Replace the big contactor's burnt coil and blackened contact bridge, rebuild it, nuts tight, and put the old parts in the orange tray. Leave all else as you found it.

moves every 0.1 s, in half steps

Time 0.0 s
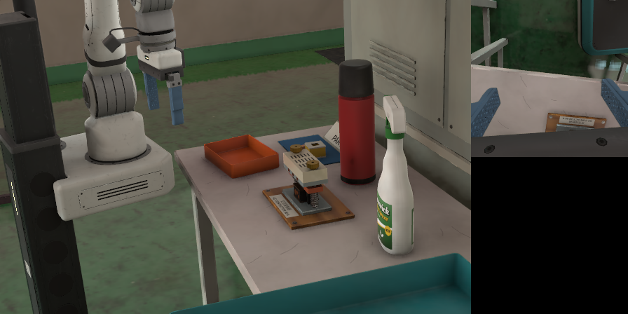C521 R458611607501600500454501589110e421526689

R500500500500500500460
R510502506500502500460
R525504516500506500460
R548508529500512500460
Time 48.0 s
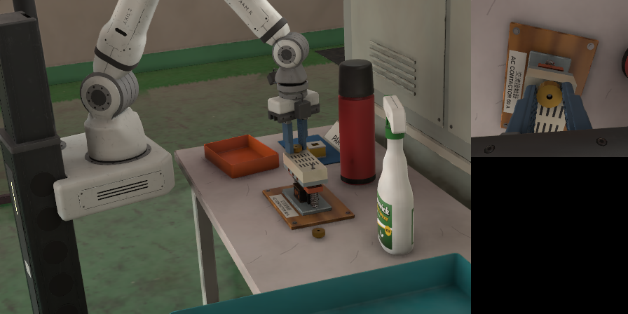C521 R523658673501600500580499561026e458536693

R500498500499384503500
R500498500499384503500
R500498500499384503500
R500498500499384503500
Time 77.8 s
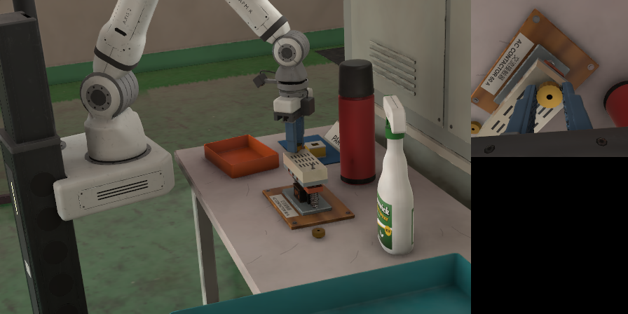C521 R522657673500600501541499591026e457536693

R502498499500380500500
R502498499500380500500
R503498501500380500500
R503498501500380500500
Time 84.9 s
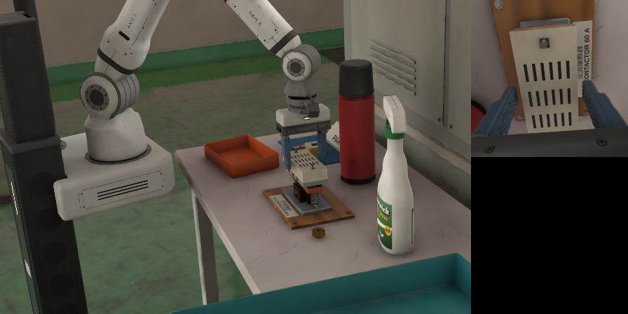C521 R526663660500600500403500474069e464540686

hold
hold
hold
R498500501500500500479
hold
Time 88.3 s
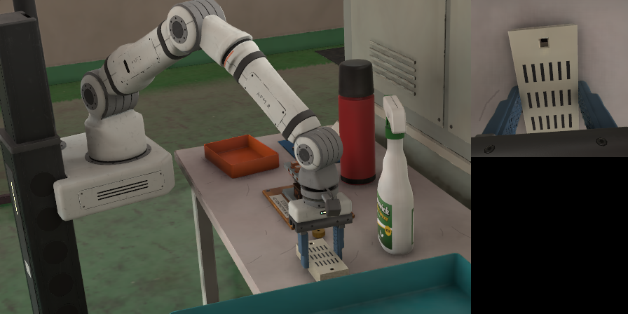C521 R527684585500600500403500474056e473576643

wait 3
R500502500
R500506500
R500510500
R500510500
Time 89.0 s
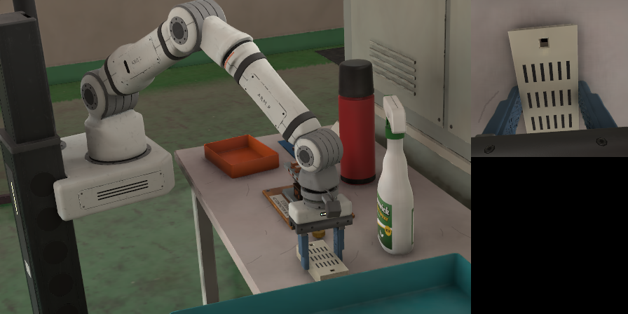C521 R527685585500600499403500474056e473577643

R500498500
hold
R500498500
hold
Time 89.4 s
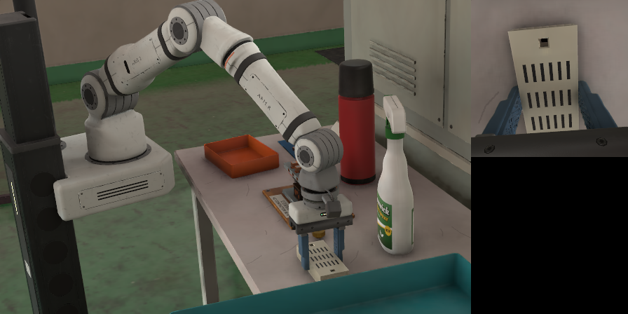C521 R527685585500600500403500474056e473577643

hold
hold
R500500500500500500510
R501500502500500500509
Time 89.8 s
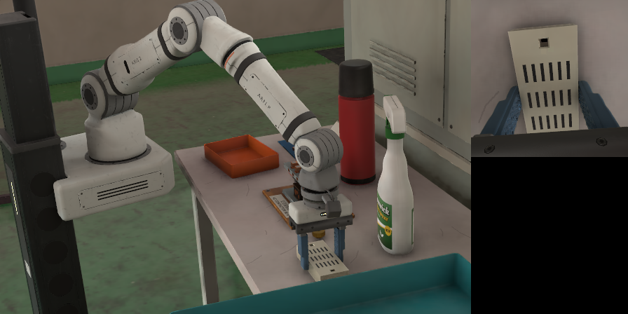C521 R527685585500600500403500474063e473577643

hold
hold
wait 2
R500480500
R499460503
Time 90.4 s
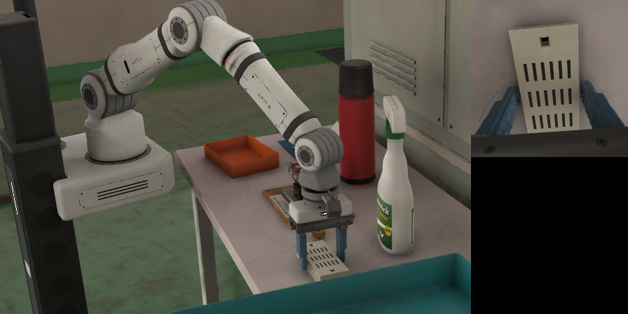C521 R527684586499600500403499474065e473576643

R499436519
R498426542
R499426569
R498436588
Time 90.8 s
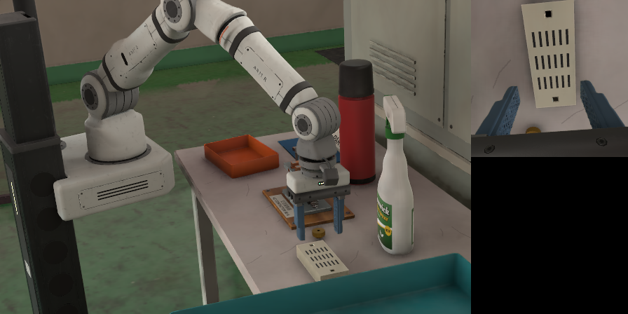C521 R527670593500600500403500474065e470565650

R499448601
R499454606
R498458608
R498462608
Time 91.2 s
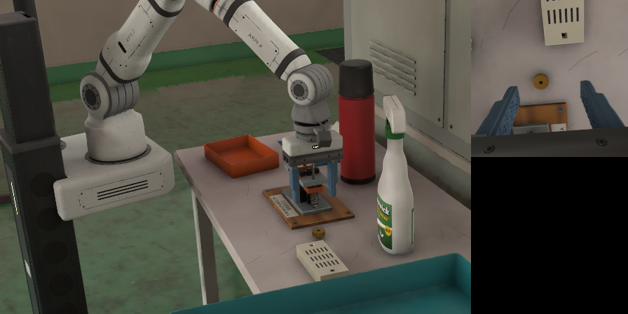C521 R527660614500600499403500474065e466551664

R498466608
R498470608
R499472610
R500476612
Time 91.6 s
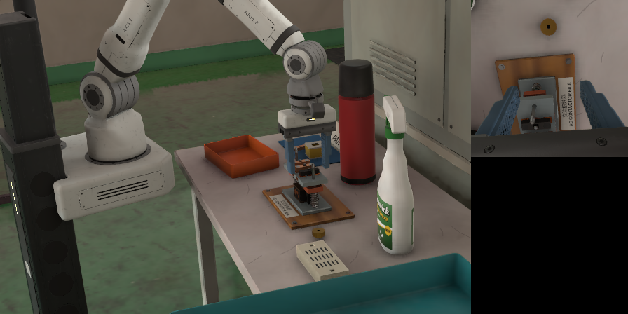C521 R526654637500600499403500474065e462542677

R499482610
R498490604
R498504579
R499516548
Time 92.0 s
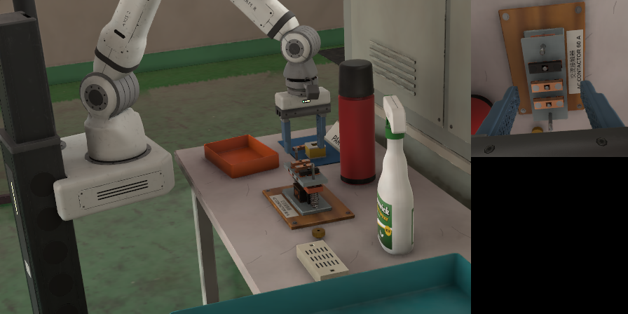C521 R526652657500600499403500474065e458537687

R500516521
hold
hold
hold
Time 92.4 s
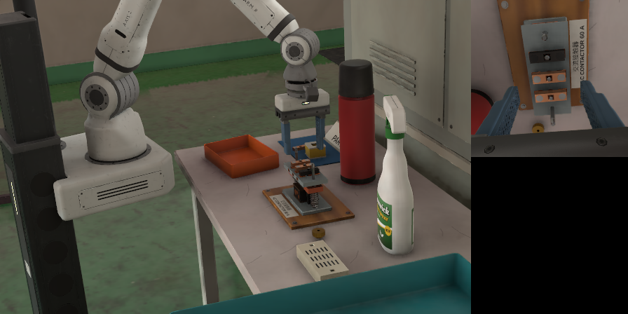C521 R526654660500600500403500474065e459537688

R506500478500500500490
R510504460
R510526460
R505548477
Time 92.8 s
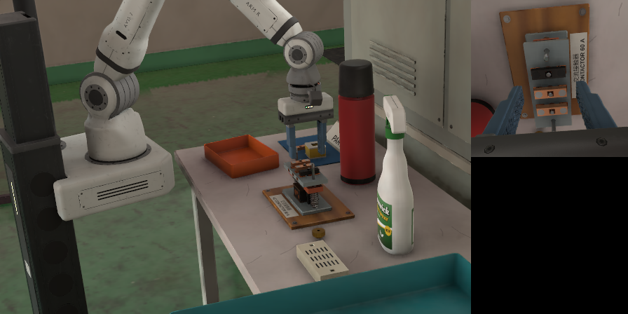C521 R528656654500600500403500474055e462540685

R502552492
R501538497
R500518500
R500506500
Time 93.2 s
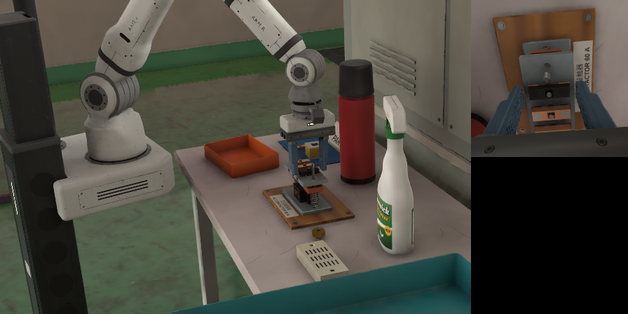C521 R528664653499600500403499474055e466543683

hold
R500500500
R500500500500500500481
hold
hold
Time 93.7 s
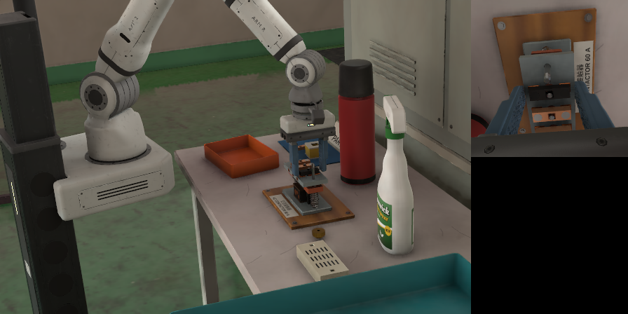C521 R528664653500600500403500474049e466543682

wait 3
R500500500500500500492
hold
hold
R500486500
R498468501
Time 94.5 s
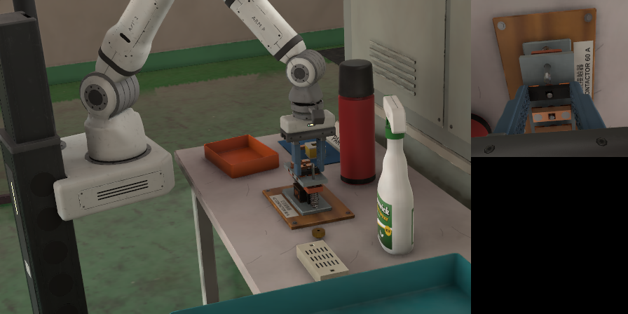C521 R528663653499600500403499474042e466543683

R498442501
R496430509
R481444540500496500500
R464470577500494500500
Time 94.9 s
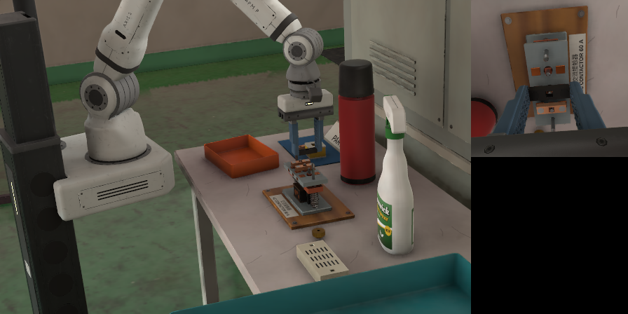C521 R527652656500600500404500473042e459537687

R454492598500494500500
R451504602500494500500
R451514602502494499500
R451518602502492499500
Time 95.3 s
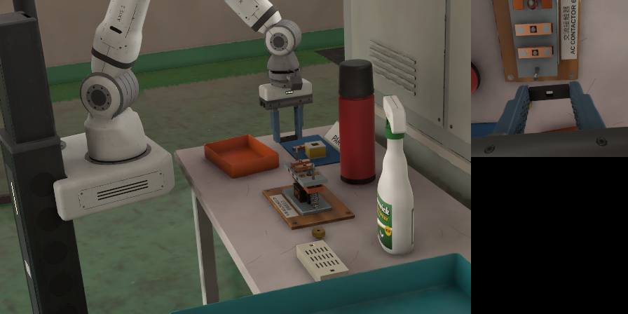C521 R517652676500600499405500469042e450532697

R453522601501494502500
R452524599501494502500
R454526598501494502500
R454528598502492499500
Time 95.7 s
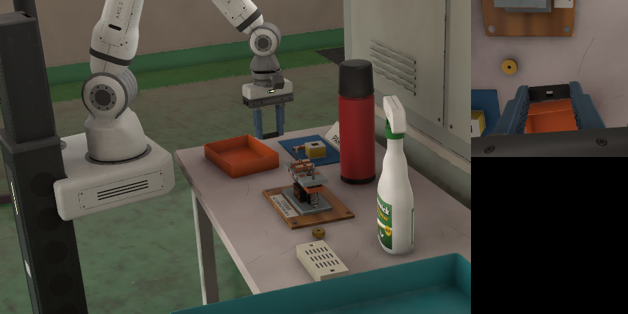C521 R507657697500600499406500465042e445529704

R455534598502492499500
R456538595502494499500
R458546589501494502500
R461550583501494502500
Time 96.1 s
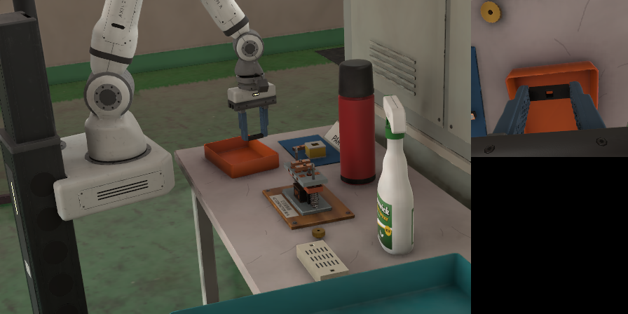C521 R498665716500600499408500460042e445529711

R473550558
R484540534502498499500
R495524512502498499500
hold
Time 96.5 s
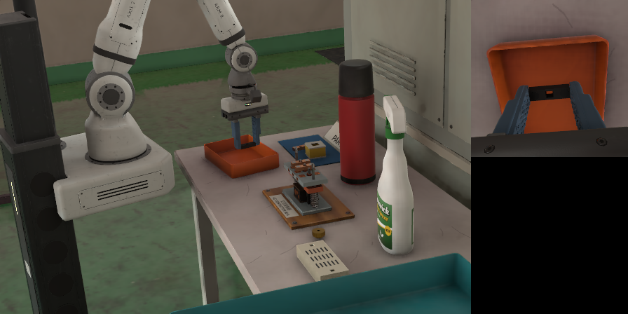C521 R494673725500600500409500458042e451532716

R500502500
hold
R500502500
R499512503
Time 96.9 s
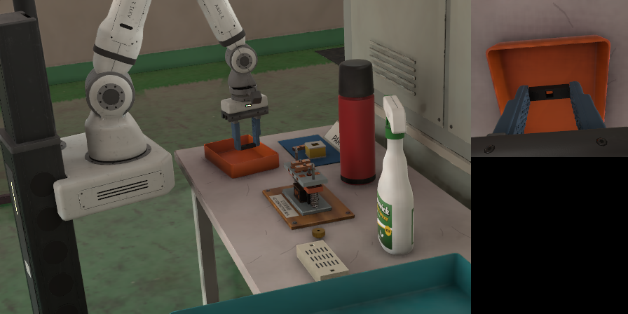C521 R494673725500600500409500458042e452532716

R498526505
R498540505
R498548505500498500500
R497542504
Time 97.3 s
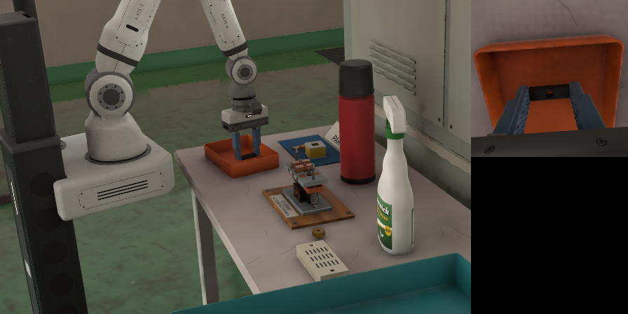C521 R494682726500600500410500457042e459536718

R498530501
R500514500
hold
hold
hold
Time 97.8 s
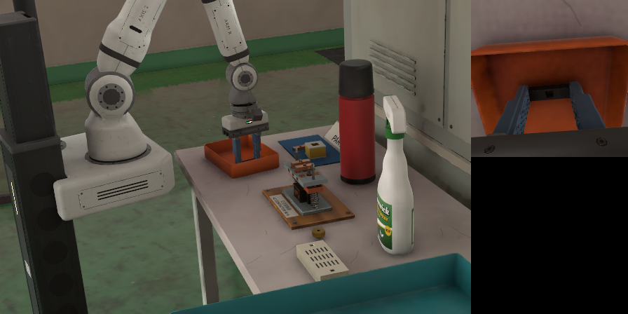C521 R494685726500600500410500457042e463538719

R500502500
R500506500
R500510500
R500512500
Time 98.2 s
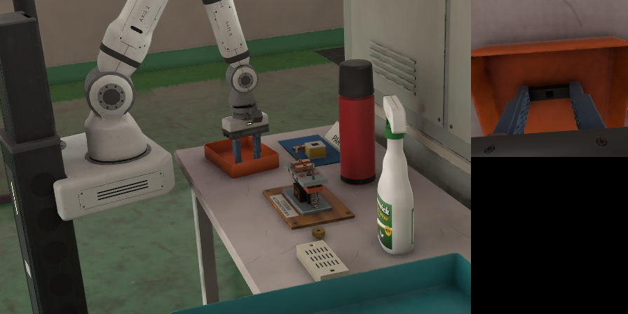C521 R494686726500600500410500457043e464539719

R500512500
R500500500
hold
hold
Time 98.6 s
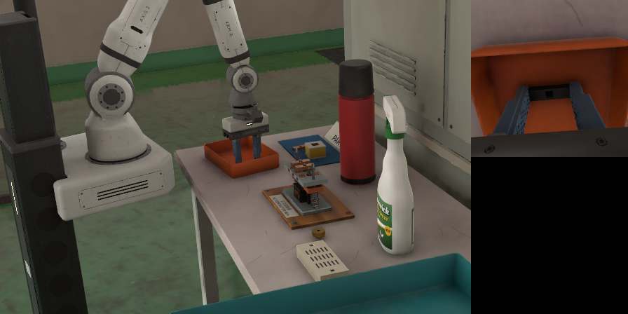C521 R494686726500600500410500457042e464539719

hold
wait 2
R500500500500500500510
R500500500500500500509
hold
